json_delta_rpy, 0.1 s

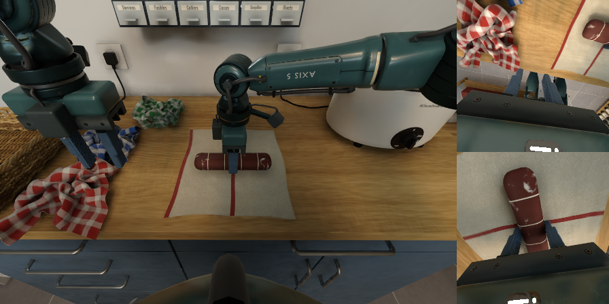R 455 -11 923, 0 0 -100, -100 0 0, 46. L 338 203 1041, 0 0 -100, 0 -100 0, 40. Base. Head 0 42. Camera 113 0 1259, 74 0 -67, 0 -100 0

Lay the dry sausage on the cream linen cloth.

{"right": {"grip": 0.33}}
